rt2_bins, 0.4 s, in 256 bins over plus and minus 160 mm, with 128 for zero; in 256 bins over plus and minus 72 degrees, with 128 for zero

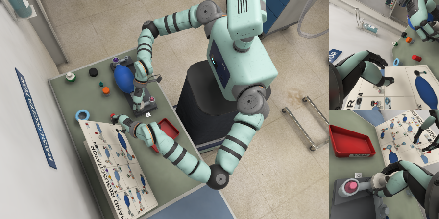R 466 5 83, 0 0 -100, 57 82 0, 45, tips 14 10 105, 20 67 105, 6 68 105. L 584 128 192, 42 -9 -90, -41 87 -28, 35, tips 13 -16 105, 20 -63 105, 5 -63 105. Base. Camera 576 465 1156, -19 -34 -92, -95 30 8

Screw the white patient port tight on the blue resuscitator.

0 128 128 128 128 128 47 161 128 128 128 128 128 128 128 128 128 128 128 128 128 128 128 146 128 128 128 128 128 128 128 128 128 128 128 128
